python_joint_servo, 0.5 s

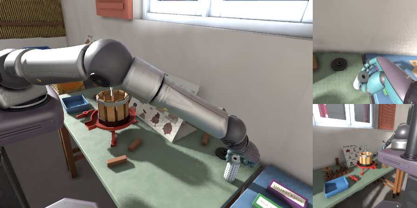R joints 62 78 34 49 1 29 -29, 611 -459 104, 15 27 -95, 89 -46 0, 33, tips 15 23 124, 24 71 125, 7 71 125, -10 40 65, -22 39 59. Torso joints 740. Base. Camera 64 -661 569, 56 69 -46, 79 -61 5
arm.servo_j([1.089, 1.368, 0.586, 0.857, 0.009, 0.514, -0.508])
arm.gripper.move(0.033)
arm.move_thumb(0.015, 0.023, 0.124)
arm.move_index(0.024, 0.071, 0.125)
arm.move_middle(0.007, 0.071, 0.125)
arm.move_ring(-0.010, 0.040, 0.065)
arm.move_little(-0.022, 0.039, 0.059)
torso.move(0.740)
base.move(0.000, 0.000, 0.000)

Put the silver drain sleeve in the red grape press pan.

arm.servo_j([1.159, 1.166, 0.655, 1.055, 0.012, 0.606, -0.568])
arm.gripper.move(0.016)
arm.move_thumb(0.015, 0.035, 0.122)
arm.move_index(0.023, 0.064, 0.124)
arm.move_middle(0.006, 0.064, 0.123)
arm.move_ring(-0.010, 0.040, 0.059)
arm.move_little(-0.020, 0.040, 0.055)
